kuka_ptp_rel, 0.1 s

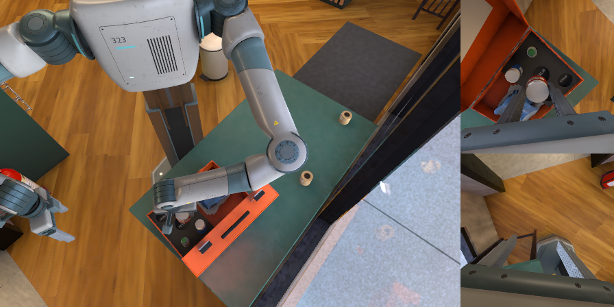R joints 72 73 -102 125 -111 71 -49, 422 -398 183, 0 0 -100, -97 -26 0, 100. L joints 71 14 -103 103 73 -78 84, 454 -16 132, -10 2 -99, -15 -99 0, 55. Torso joints 927. Base. Camera 790 96 1103, -48 10 -87, 21 98 -1

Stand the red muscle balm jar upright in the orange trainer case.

R: PTP_REL {A1 0.05, A2 0.00, A3 0.02, A4 0.06, A5 0.03, A6 0.08, A7 0.04}
L: PTP_REL {A1 -0.38, A2 -0.42, A3 -0.39, A4 -1.02, A5 -0.22, A6 0.58, A7 -0.37}
L: GRIP(46.9)
